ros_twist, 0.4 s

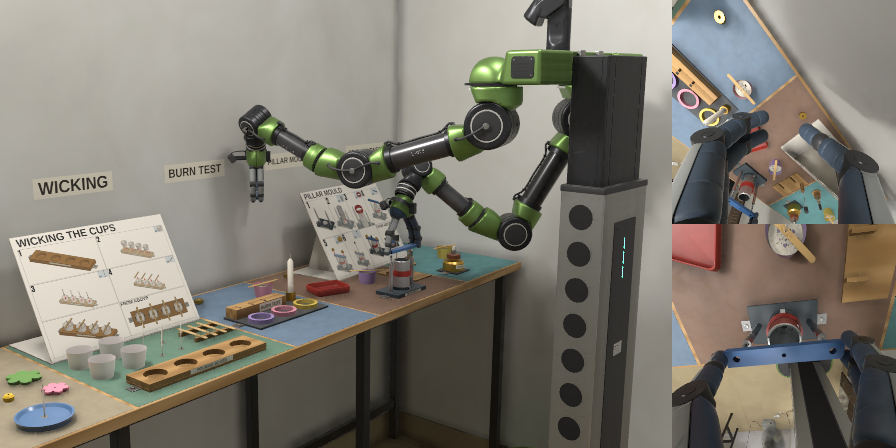R 418 160 938, 0 0 -100, 6 -100 0, 124, tips 0 -71 146, 12 69 147, -12 70 147. L 777 405 1077, 0 0 -100, 77 -64 0, 33, tips 0 25 146, 12 -25 147, -12 -24 147. Base. Camera -991 1893 1426, 68 -71 -19, -72 -70 0

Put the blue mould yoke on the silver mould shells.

right_twist: {linear: {x: 0.003, y: -0.001, z: -0.025}, angular: {x: 0.00, y: 0.00, z: 0.00}}
right_gripper: {position: 0.109}
right_thumb: {thumb_x: 0.000, thumb_y: 0.000, thumb_z: 0.000}
right_index: {index_x: 0.000, index_y: 0.000, index_z: 0.000}
right_middle: {middle_x: 0.000, middle_y: 0.000, middle_z: 0.000}
left_twist: {linear: {x: 0.000, y: 0.000, z: 0.000}, angular: {x: 0.00, y: 0.00, z: 0.00}}
left_gripper: {position: 0.033}
left_thumb: {thumb_x: 0.000, thumb_y: 0.000, thumb_z: 0.000}
left_index: {index_x: 0.000, index_y: 0.000, index_z: 0.000}
left_middle: {middle_x: 0.000, middle_y: 0.000, middle_z: 0.000}
cmd_vel: {linear: {x: 0.000, y: 0.000}, angular: {z: 0.000}}
